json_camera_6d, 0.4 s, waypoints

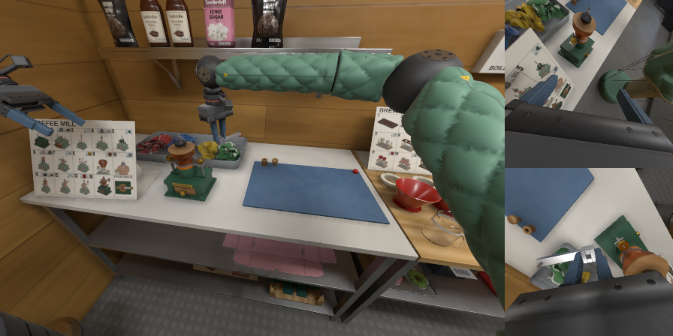R -121 -114 621, 0 81 58, -64 45 -63, 23. L -523 -119 468, 69 57 45, 21 43 -88, 110. Camera 486, 0 -82 -58
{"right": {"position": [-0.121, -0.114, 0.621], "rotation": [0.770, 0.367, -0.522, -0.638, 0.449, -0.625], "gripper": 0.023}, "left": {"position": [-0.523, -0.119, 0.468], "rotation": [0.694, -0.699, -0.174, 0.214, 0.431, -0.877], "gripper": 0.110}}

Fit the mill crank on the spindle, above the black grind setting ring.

{"right": {"position": [-0.178, -0.134, 0.589], "rotation": [0.415, 0.524, -0.744, -0.910, 0.240, -0.338], "gripper": 0.012}, "left": {"position": [-0.523, -0.119, 0.467], "rotation": [0.694, -0.698, -0.174, 0.214, 0.432, -0.876], "gripper": 0.110}}
